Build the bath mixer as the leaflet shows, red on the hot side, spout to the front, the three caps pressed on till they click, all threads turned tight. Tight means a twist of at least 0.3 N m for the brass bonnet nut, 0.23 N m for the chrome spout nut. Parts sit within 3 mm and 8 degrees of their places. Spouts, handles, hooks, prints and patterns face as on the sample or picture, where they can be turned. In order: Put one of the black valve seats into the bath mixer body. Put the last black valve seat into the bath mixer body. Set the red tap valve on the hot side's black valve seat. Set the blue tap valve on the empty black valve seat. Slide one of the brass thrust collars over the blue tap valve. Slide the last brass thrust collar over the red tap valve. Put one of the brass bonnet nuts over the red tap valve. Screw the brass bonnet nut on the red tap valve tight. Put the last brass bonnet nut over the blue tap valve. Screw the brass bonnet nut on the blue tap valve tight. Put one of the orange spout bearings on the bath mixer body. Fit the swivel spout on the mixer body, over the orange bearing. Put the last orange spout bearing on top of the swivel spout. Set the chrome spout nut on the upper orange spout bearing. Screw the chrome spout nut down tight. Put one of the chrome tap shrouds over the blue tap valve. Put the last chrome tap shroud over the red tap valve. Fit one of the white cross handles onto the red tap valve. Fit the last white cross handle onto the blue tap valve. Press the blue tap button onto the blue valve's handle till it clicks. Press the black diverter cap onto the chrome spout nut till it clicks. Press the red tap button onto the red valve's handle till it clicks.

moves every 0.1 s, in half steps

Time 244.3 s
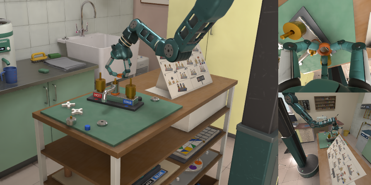C520 R480604596500600500600501497034t500474636i522512636m478512635e536559544

R466452444
R474478453
R483496469
R490502486
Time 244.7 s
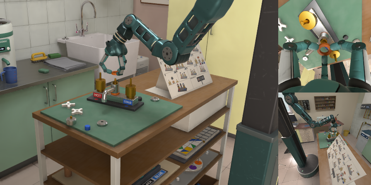C520 R475599588500600500600500497034t500474636i522512636m478512635e534561540

hold
hold
hold
hold
hold
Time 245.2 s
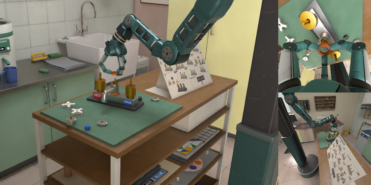C520 R474599588500600500600500497034t500474636i522512636m478512635e534560539

R500520500
R501538503501502498500
R502542501
R500534500500500500500
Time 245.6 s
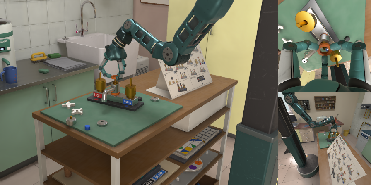C520 R475605588501600500600499496034t500474636i522512636m478512635e534561539

R500526500
R500518500
R500514500
R501516498
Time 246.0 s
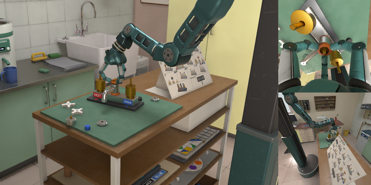C520 R475610588500600500600500497034t500474636i522512636m478512635e535562538

R500510500
hold
hold
R500502500t500504498i494496497m506496497
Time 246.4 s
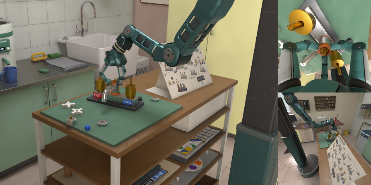C520 R474611588500600500600500497034t500474635i522513636m478513635e535562538

R500500500t500499500i499500500m501500500
R500498500i501500500m499500500
R500496500t500499500i501501500m499501500
R500490500t500498500i502501500m498501500
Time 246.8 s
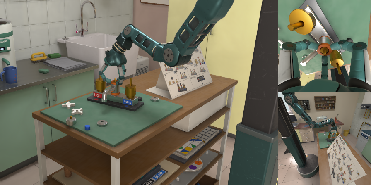C520 R475610588500600500600500497037t500473636i523513636m477513636e535562538

R500480500t500497500i502501500m498501500
R496466494t500497500i502501500m498501500
R489458483i502501500m498501500
R470462458500498500500t500498500i503502500m497502500
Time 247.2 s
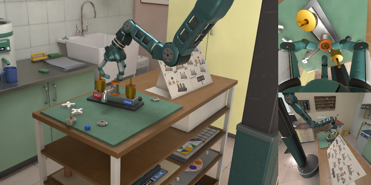C520 R474604586500600500600500497043t500470636i525515636m475515636e534561538

R453474433500496500500t500499501
R443496415t500499501
R438514411500496500500
R438526409498496499500
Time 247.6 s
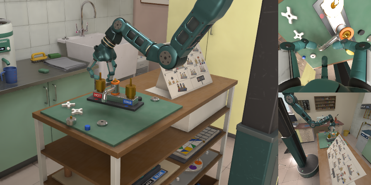C520 R462602570500600500600500499047t500468636i528516636m472516636e530563531

R441532412498496499500
R443538415500496500500
R443540415499496502500
R441542414499496502500
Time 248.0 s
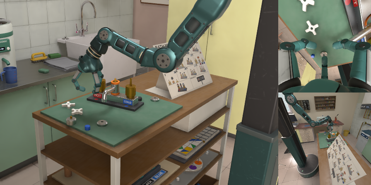C520 R450610552501600500600499502047t500468637i528516636m472516636e525563523

R442544417500496500500
R445546420500496500500
R451542428499496502500
R462532445
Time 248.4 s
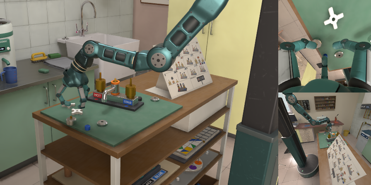C520 R438619535501600500600499505047t500468637i528516636m472516636e519560517

R474522464501498503500
R487510483
R498502495
hold
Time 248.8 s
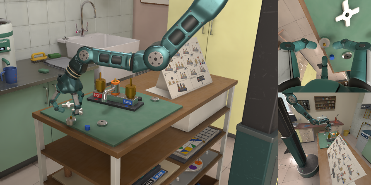C520 R435622530500600500600500506047t500468637i528516636m472516636e516559515

hold
hold
R500518500
R500536500498498499500
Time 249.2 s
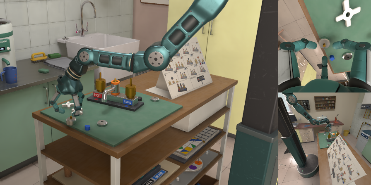C520 R435625530500600500600500506047t500468637i528516636m472516636e516559515

R499546502
R499544502t500502500i498499500m502499500
R500536500t500503499i496498498m504498498
R500524500t500501500i498499500m501499500
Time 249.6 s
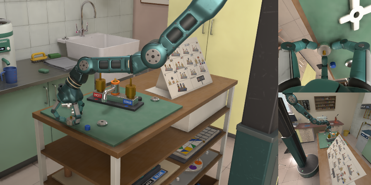C520 R435633530501600499600499507043t500470636i525515635m474515635e514557516

R500510500
hold
Rm500500501
R500500500
Rt500503500i498499500m502499500
Rt500506500i496498500m504497500
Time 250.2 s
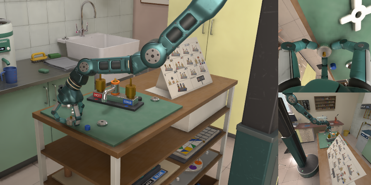C520 R435634530501600499600500507042t500470636i525515636m474515637e514557516

hold
R500500500t500501500i496498500m504498500
Rt500498500i499500500m501500500
Rt500504497i493496496m507496496
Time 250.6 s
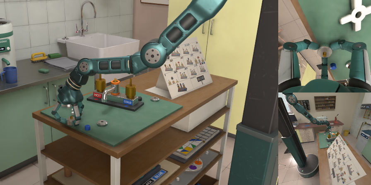C520 R435634530500600499600500507036t500473637i522513637m477513637e514557516

Rt500510494i486492491m514492491
Rt500510494m514492491
Rt500508496i488493493m512493493
hold
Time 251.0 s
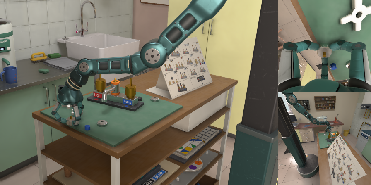C520 R435634530501600499600500507033t500475635i521512635m479512636e514557516

hold
R500498500
R500494500
R501480503
R506462508500498500500
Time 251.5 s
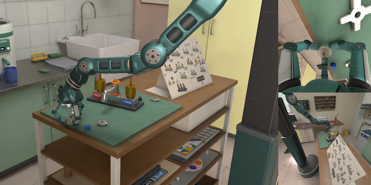C520 R435632530500600499600500507033t500475636i521512636m479512636e514557516

R518444527500492500500
R531436545500484500500t500509495i487493492m513493492
R541436560500480500500t500510494i486492490m514492490
R548442569500476500500t500512493i484491489m516491489
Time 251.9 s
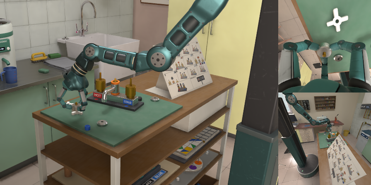C520 R440620539500600500599500516032t500475636i521512635m479512636e520561519

R551448574500474500500
R552454577498474499500m517490489
R554458578499474497500
R555460580501472498500
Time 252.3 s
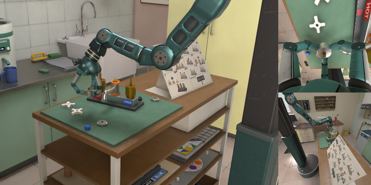C520 R451610555500600499594500535032t500475636i521512635m479512636e524561527

R555464580500472500500
R554466582500472500500
R554468582501472498500
R555470580501472498500
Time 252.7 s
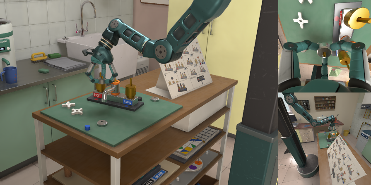C520 R463603572500600500585500553032t500475636i521512635m479512636e527557538

R552472575499474497500
R548474569498476499500
R536480555500482500500
R524488536500488500500
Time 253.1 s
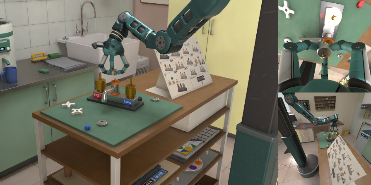C520 R473598586499600499574501567032t500475636i521512635m479512636e528552548

R511494517501494498500
hold
R501500498
hold
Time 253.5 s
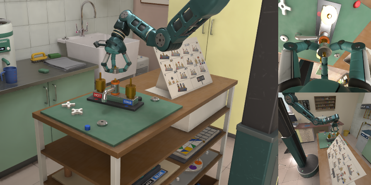C520 R474597588500600499572500569032t500475636i521512635m479512636e528550550

hold
hold
R501514498
R499530496502500501500
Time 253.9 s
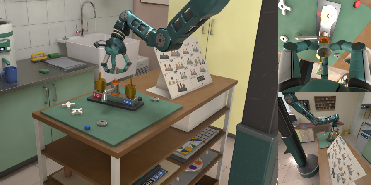C520 R474598588500600500572500569032t500475636i521512635m479512636e528551550

R500532494
R499524497
R500518500
R500514500
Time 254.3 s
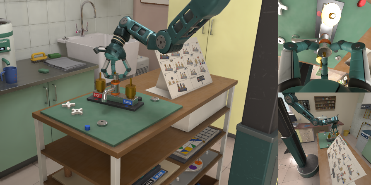C520 R474604588500600500572500569032t500475636i521512635m479512636e529552549

R500514500
R501516498
R498510499
R499502497
